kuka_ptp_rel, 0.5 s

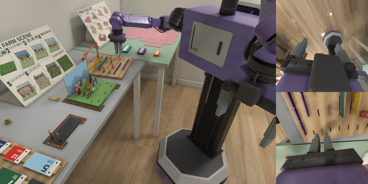R joints 124 128 65 116 29 125 -96, 271 -569 74, 0 0 -100, 69 -73 0, 16. L joints 161 -15 -32 100 49 -87 -10, 459 365 306, 0 0 -100, 0 -100 0, 94. Torso joints 710. Base. Camera 800 476 595, -44 -67 -59, -84 55 0

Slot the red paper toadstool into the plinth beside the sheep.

R: PTP_REL {A1 1.35, A2 0.69, A3 -4.28, A4 -1.31, A5 -0.26, A6 -3.69, A7 1.47}
